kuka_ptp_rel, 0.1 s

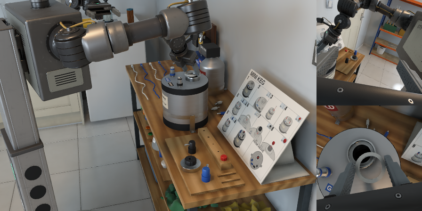R joints 99 20 -107 104 -58 -25 -29, 615 -87 262, 52 19 -83, 32 -95 -1, 56. L joints 30 53 10 128 -64 45 -95, 376 229 487, -4 -99 -11, -100 3 7, 110. Torso joints 793. Camera -233 -1286 833, 44 78 -45, 86 -51 -5

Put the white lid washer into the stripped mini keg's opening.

R: PTP_REL {A1 -0.50, A2 -1.27, A3 0.07, A4 -2.46, A5 0.51, A6 0.50, A7 -1.09}
R: GRIP(52.1)
L: PTP_REL {A1 -0.01, A2 0.00, A3 0.04, A4 0.06, A5 0.02, A6 -0.01, A7 0.06}
